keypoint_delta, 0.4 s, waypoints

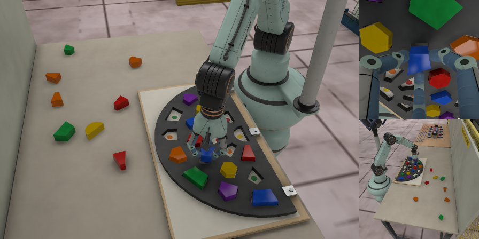R 97 679 589, 0 100 -1, -75 1 67, 32, tips 0 -24 146, 21 12 146, -21 12 146. Base. Camera 742, 2 69 73, 100 -2 0

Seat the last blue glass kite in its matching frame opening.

R501516500486500510509499491t500509496i491491495m509495496 B500500500
